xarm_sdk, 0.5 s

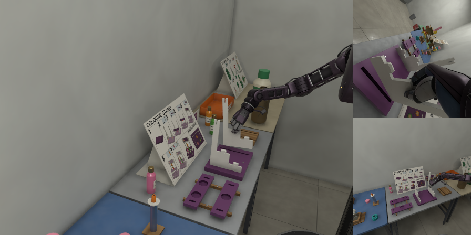R 529 1 136, 41 1 -91, -1 100 1, 4, tips 13 30 105, 20 47 105, 6 45 106, -8 35 47, -18 35 43. Base. Camera 267 1355 816, 36 -83 -42, -91 -41 4
arm.set_servo_cartesian([529.0, 1.2, 136.4, 179.4, 23.9, -179.9])
arm.set_gripper_position(41)
arm.move_thumb(13.3, 29.6, 104.8)
arm.move_index(19.9, 46.9, 105.5)
arm.move_middle(5.5, 45.3, 105.6)
arm.move_ring(-8.0, 35.4, 47.3)
arm.move_little(-18.4, 35.2, 42.6)
base.move(0.0, 0.0, 0.0)

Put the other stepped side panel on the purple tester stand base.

arm.set_servo_cartesian([528.5, 4.5, 124.3, 178.8, 23.4, -179.8])
arm.set_gripper_position(0)
arm.move_thumb(13.4, 39.1, 101.8)
arm.move_index(19.0, 42.8, 104.1)
arm.move_middle(4.9, 39.0, 102.6)
arm.move_ring(-8.1, 34.6, 48.0)
arm.move_little(-18.2, 35.2, 42.5)
base.move(0.1, 0.2, 0.0)
